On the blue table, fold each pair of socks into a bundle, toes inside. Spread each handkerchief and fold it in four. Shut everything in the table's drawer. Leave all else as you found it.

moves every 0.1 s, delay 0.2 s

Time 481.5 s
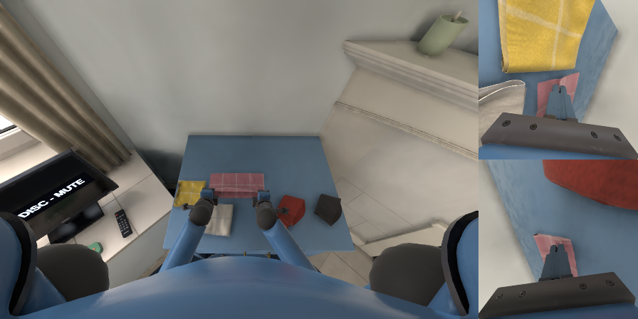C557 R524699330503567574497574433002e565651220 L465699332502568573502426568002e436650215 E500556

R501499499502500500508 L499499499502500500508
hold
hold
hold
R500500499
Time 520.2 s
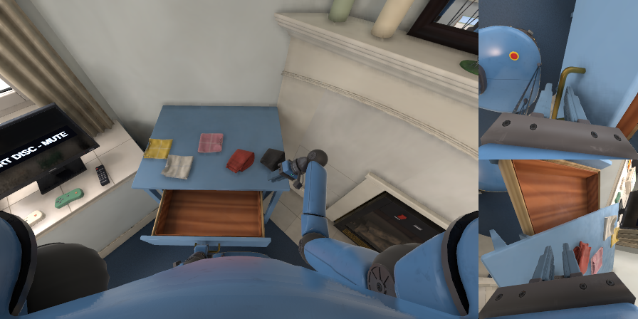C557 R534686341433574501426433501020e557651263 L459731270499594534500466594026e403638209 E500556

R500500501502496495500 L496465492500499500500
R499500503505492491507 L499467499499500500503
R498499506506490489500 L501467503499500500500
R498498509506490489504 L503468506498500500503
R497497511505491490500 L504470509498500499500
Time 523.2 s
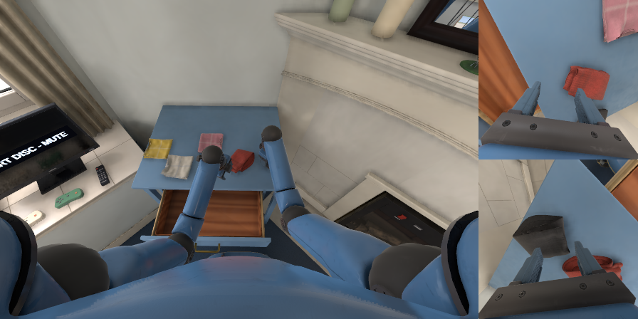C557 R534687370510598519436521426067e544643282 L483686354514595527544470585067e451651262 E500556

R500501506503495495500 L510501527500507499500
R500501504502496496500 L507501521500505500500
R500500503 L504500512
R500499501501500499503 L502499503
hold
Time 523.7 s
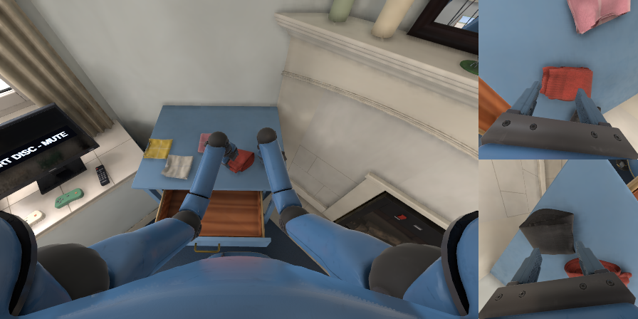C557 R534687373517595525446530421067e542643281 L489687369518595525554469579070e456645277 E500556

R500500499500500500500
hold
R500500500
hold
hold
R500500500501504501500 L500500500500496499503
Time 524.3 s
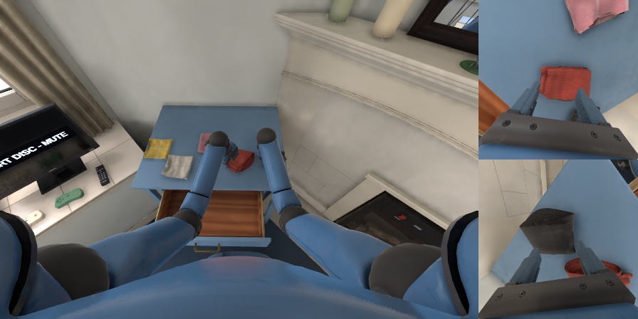C557 R534687373518595525446531422070e542643282 L489687369518595525554469579070e456644278 E500556

R501500500502507502503 L501501500499493498500
R501501500502509503500 L501501500498491497500
R501501500502511503505 L502501501498489496505
R501501501503512503500 L502501501498488496500
R501501501503513504500 L502501501498487496500
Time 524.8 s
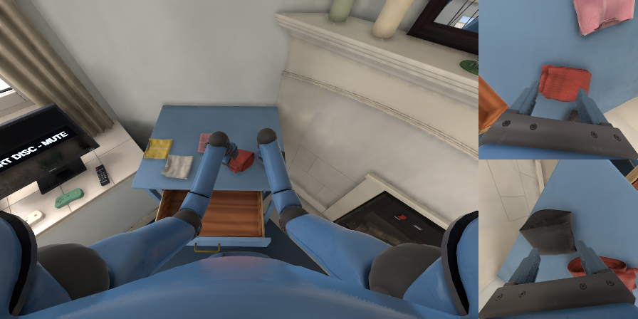C557 R534688373517595526437531429076e542643281 L489688369519595525543469585075e456644278 E500556

R502502500503514504500 L501502501498486496500
R502502500504515504503 L501502501497485496504
R501502500504515504500 L502502500497485495500
R501502501504516504500 L503501501497484495500
R502502501504517505500 L502502501497483495500
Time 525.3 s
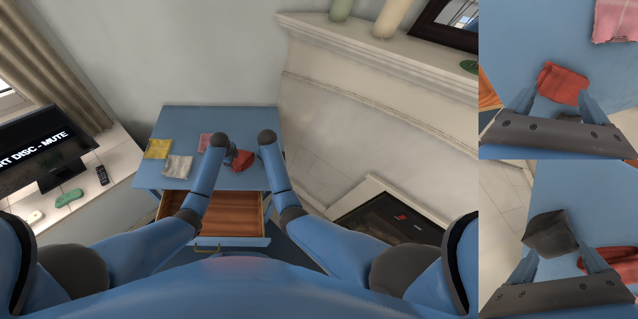C557 R535689374517595527418529450078e543644281 L490689370519595526517471594079e456644278 E500556

R502502500504517505503 L502502501497483494503
R502502500504517505500 L502502501497483494500
R502502501504517505500 L502502501497483495500
R502502501504517505500 L502502501497483495500
R502502501504517504504 L502502501497483495504
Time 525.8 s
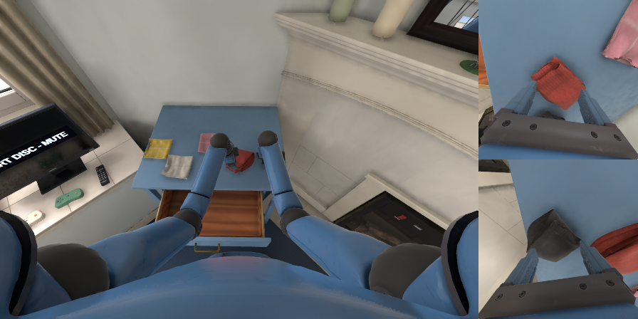C557 R536690374518594529405524481081e543644280 L491690370521594527483476596082e456644278 E500556

R502502500504517504500 L503502501497483495500
R501501500504517505500 L503502501497483494500
R501501501504516505500 L502501501497484494500
R502502501504515504503 L501501501498485495503
R502502500504515504500 L502501501498485496500
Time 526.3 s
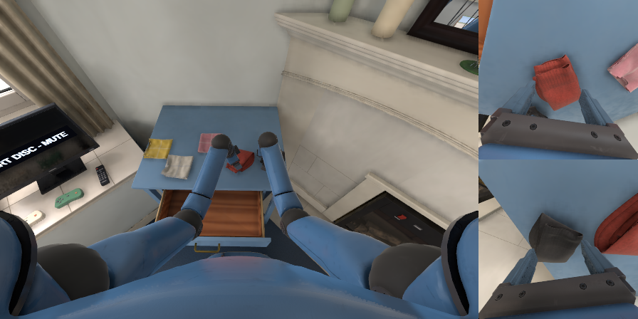C557 R537691375519594530402515515085e543644280 L493691371521593529451485586086e457644278 E500556

R501501500504514504500 L502502500497486496500
R501501501503513504500 L502502501497487496500
R502501501503513504504 L501501501498488496503
R502501501503512503500 L501501501498489496500
R501501500502510502500 L501501500498490497500
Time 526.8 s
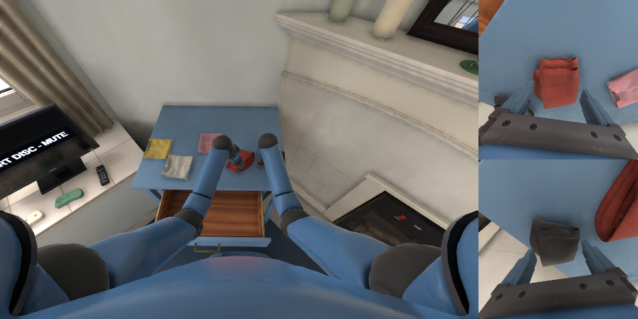C557 R538692375520593531409506542093e543644280 L494692372521593530429494570092e457644278 E500556

R500500500502508502500 L501501500499491497500
R501500500502507502500 L501501500499493498500
L500500500499496499500
hold
hold
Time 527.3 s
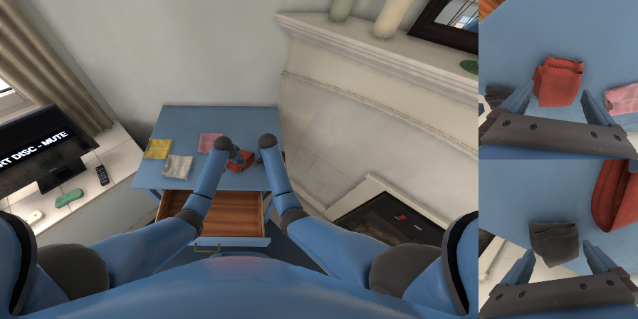C557 R539693376521593531417500556092e543644280 L494693372521593531418500557092e457644278 E500556

R500504502499500499500 L500503504499500498500
R501508504498500498500 L501507507499500496500
R502510505498500498500 L501509507499500497500
R503510505499500498500 L502510505
R503510504 L503510504
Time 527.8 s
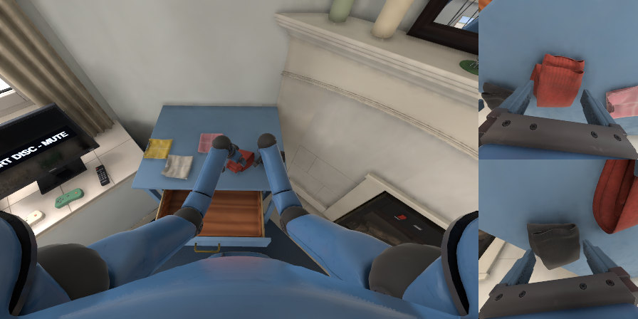C557 R539695377523593529418503557092e543644281 L494695374524592530418503557092e457644280 E500556

R503510503 L503510502
R503509502 L503509502500500499500
R502507502 L503507502
L501503501500500500500
hold
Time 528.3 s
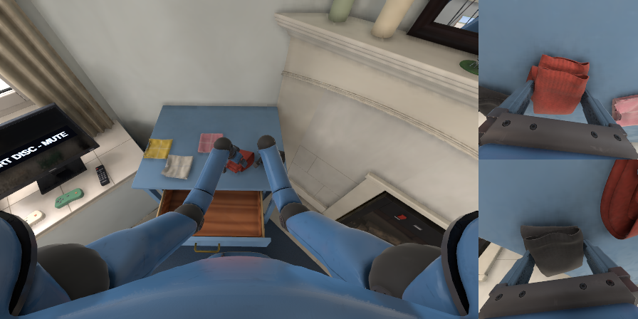C557 R541701379524593529418504557092e543642284 L496701376525592529418505557092e458642282 E500556

hold
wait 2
R501501500 L500500500
R501502500 L500501500
R501502500 L501502501
R500502501
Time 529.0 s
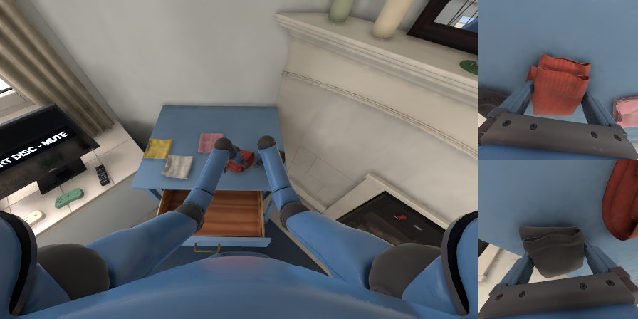C557 R541701379524593529418504557092e543642284 L496701376525592529418504557092e458642283 E500556

R500502501 L501501500
R501503501 L500501500
R501503501500500500493 L500501501500500500493
R501502501 L500501501
L500502501
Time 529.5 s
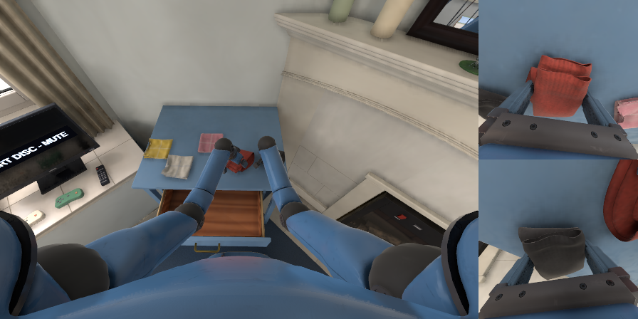C557 R541702379524593529418504556092e543642285 L496702376525592529418504557092e458642283 E500556

L501502501500500500504
hold
hold
hold
R501503501 L501503501
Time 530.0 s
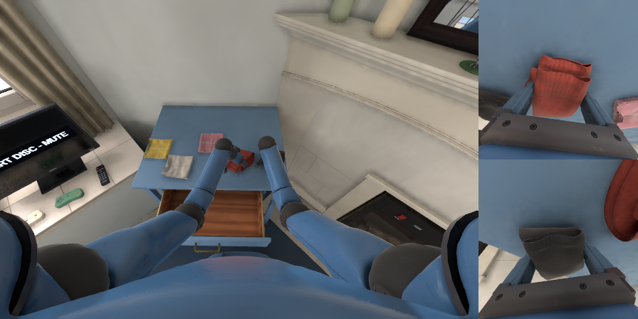C557 R541702379524593529417504556085e543642285 L496702377524592529418504556086e458642284 E500556

L501503501499500500497
R501502501 L501502501
hold
L501503501500501499509
R501503501
hold
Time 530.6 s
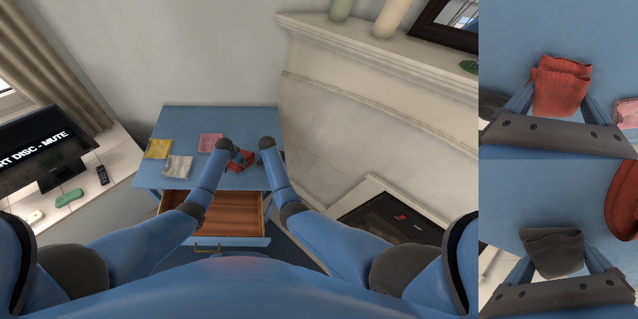C557 R541702379524593529417504556085e543642285 L496702377524593529417504556083e459641284 E500556

L500502501500500500500
L500503501
hold
R501502500
hold
R501503501
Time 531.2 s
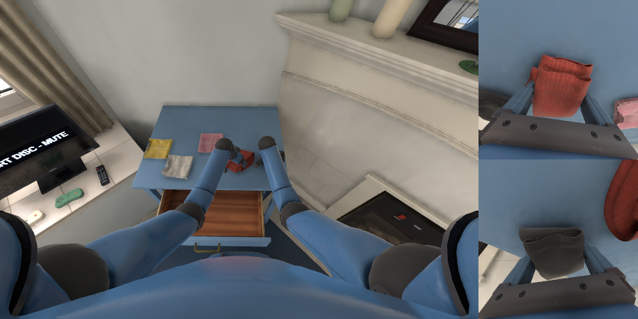C557 R541702380524593529417504556085e543642285 L496702377524593529417504556085e458641284 E500556

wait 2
R500503501499501500490 L500503501500500499490
hold
R501503501500500500500 L500504501
L500504501499501500500
L502503500
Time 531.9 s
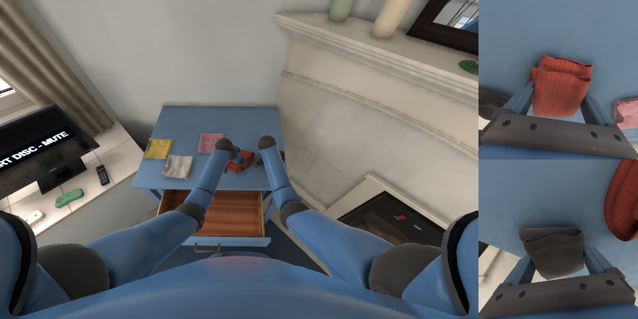C557 R541702380524593528418504557077e543642285 L496702377525592530417504556084e458642284 E500556

hold
R500503501500500500492 L501503500500500500492
L501502500
hold
hold
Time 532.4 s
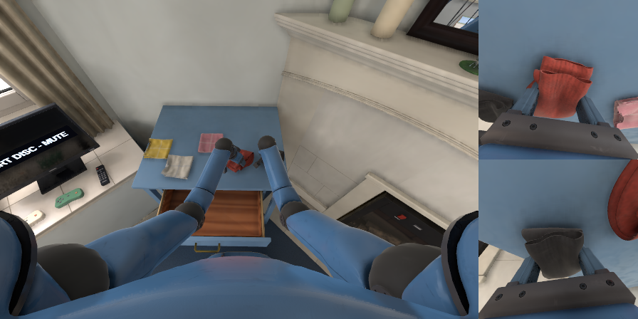C557 R541702380524593529418504557067e543642285 L496702377524593529417504556067e458641284 E500556

L500503500
hold
L500502500
hold
L500503500
hold
hold
L500502500
hold
L500503500
hold
hold
L500502500
hold
hold
L500503500
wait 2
L500502500
hold
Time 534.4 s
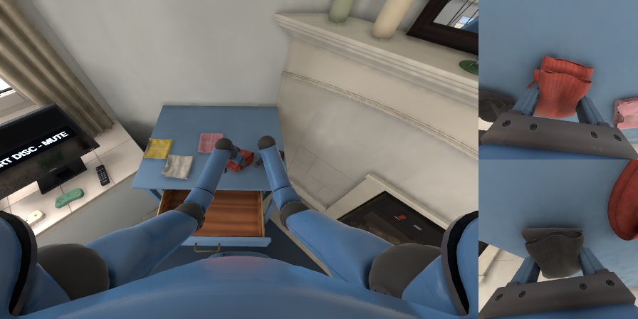C557 R541702380524593528418504557067e543642285 L496702377525592529418504556067e458641284 E500556

hold
L500503500
hold
hold
L500502500
hold
hold
L500503500
hold
hold
L500502500
hold
hold
L500503500
hold
hold
L500502500
hold
hold
L500503500
hold
hold
L500502500
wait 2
L500503500
R500504500500500500490 L500503500500500500490
hold
R500503500 L500502500
